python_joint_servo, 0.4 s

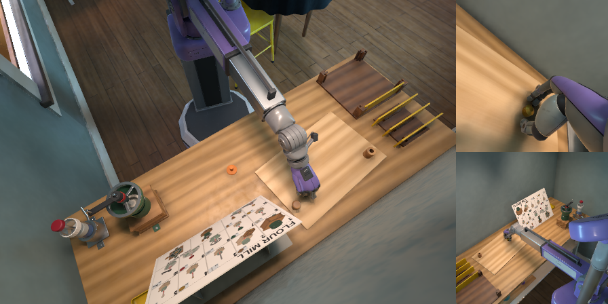R joints -14 84 196 1 -47 -1, 806 211 26, 0 0 -100, 97 26 0, 38, tips 15 21 122, 24 74 123, 6 74 123, -9 31 79, -18 32 70. Torso joints 642. Base. Camera 980 -52 843, -42 4 -91, 25 97 -8
arm.servo_j([-0.250, 1.461, 0.196, 0.011, -0.816, -0.020])
arm.gripper.move(0.038)
arm.move_thumb(0.015, 0.021, 0.122)
arm.move_index(0.024, 0.074, 0.123)
arm.move_middle(0.006, 0.074, 0.123)
arm.move_ring(-0.009, 0.031, 0.079)
arm.move_little(-0.018, 0.032, 0.070)
torso.move(0.642)
base.move(0.000, 0.000, 0.000)

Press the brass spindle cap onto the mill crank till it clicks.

arm.servo_j([-0.251, 1.461, 0.197, 0.010, -0.815, -0.018])
arm.gripper.move(0.032)
arm.move_thumb(0.015, 0.025, 0.122)
arm.move_index(0.024, 0.068, 0.123)
arm.move_middle(0.006, 0.071, 0.123)
arm.move_ring(-0.009, 0.031, 0.078)
arm.move_little(-0.018, 0.032, 0.071)
